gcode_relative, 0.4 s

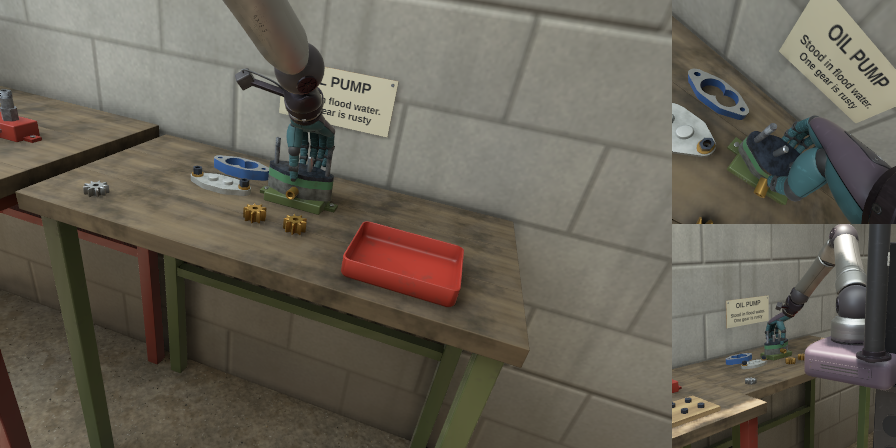R 576 -357 70, 0 0 -100, 99 -10 0, 51, tips 16 15 124, 20 81 125, 4 81 125, -13 79 121, -27 76 109. Base. Camera -213 -498 389, 88 6 -47, 14 -98 14

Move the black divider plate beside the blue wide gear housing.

G91 G1 X-0.2 Y-0.4 Z26.6 A0.0 B0.0 C0.0 S36.2
